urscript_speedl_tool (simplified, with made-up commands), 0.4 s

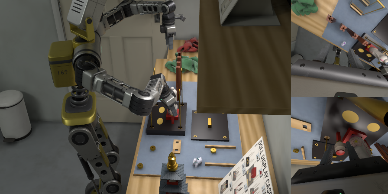R 66 1069 1532, 30 94 16, -46 -1 89, 40. L 75 882 1893, 0 100 0, 20 0 -98, 57. Base. Camera 1186, -3 54 84, 100 6 0

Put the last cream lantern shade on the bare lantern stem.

right: speedl(in_tool([-0.067, 0.002, -0.178, 0.00, 0.00, 0.00]), a=5)
right: rq_move(162)
left: speedl(in_tool([0.000, 0.000, 0.000, 0.00, 0.00, 0.00]), a=5)
left: rq_move(122)
set_base([0.000, 0.000, 0.000])
